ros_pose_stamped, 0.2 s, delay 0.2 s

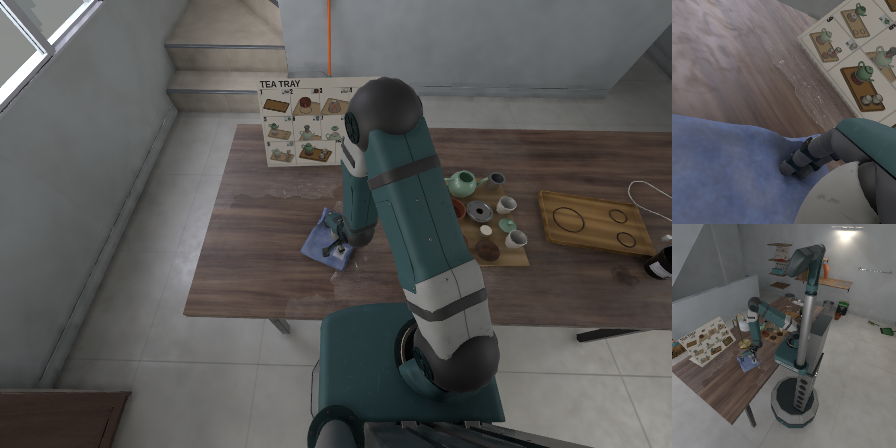R 434 177 24, -2 0 -100, 92 38 -2, 93, tips 17 -8 122, 21 96 126, 4 106 125. Base. Head 0 60. Camera 6 173 848, 50 0 -87, 0 -100 0
pose: {position: {x: 0.4341, y: 0.1772, z: 0.0241}, orientation: {x: -0.555, y: -0.832, z: 0.004, w: 0.008}}
gripper: {position: 0.0934}
thumb: {thumb_x: 0.0170, thumb_y: -0.0075, thumb_z: 0.1222}
index: {index_x: 0.0206, index_y: 0.0956, index_z: 0.1264}
middle: {middle_x: 0.0039, middle_y: 0.1061, middle_z: 0.1254}
base: {forward: 0.0000, left: 0.0000, turn_left: 0.000}
head: {pan: 0.002, tilt: 1.047}

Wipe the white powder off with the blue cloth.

pose: {position: {x: 0.4271, y: 0.0673, z: 0.0200}, orientation: {x: -0.657, y: -0.754, z: 0.009, w: 0.008}}
gripper: {position: 0.0915}
thumb: {thumb_x: 0.0172, thumb_y: -0.0079, thumb_z: 0.1220}
index: {index_x: 0.0201, index_y: 0.0961, index_z: 0.1264}
middle: {middle_x: 0.0038, middle_y: 0.1024, middle_z: 0.1262}
